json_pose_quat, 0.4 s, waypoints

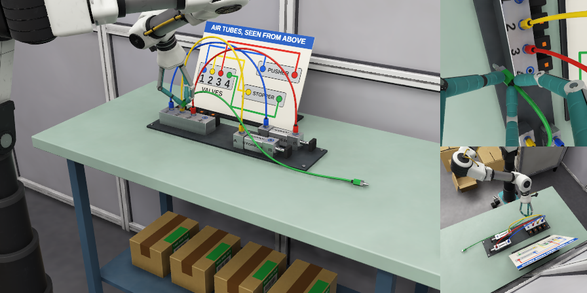R 579 -189 137, 38 -1 -92, 64 -72 27, 11, tips 0 -20 199, 8 2 199, -8 2 199. Base. Camera -763 -1052 759, 78 44 -44, 48 -88 -3
{"arm": {"position": [0.579, -0.189, 0.137], "rotation": [0.079, 0.911, 0.364, 0.179], "gripper": 0.011, "thumb": [0.000, -0.020, 0.199], "index": [0.008, 0.002, 0.199], "middle": [-0.008, 0.002, 0.199]}, "base": [0.000, 0.000, 0.000]}

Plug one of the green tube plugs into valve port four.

{"arm": {"position": [0.610, -0.206, 0.131], "rotation": [0.203, 0.836, 0.457, 0.224], "gripper": 0.000, "thumb": [0.000, -0.019, 0.199], "index": [-0.004, 0.001, 0.195], "middle": [0.005, 0.000, 0.194]}}
